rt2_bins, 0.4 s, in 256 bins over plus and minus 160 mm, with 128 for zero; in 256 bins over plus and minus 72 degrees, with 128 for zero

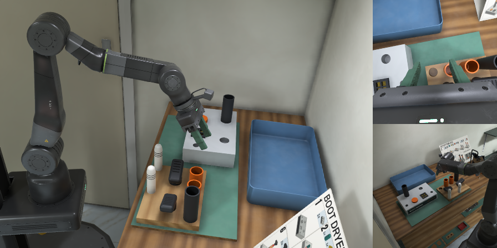R 597 -124 1004, 48 -17 -86, -35 -94 -1, 60. Base. Camera 394 -1035 1673, 13 82 -55, 99 -12 5

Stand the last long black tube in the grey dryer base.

0 91 45 121 128 129 106 116 128 128 128
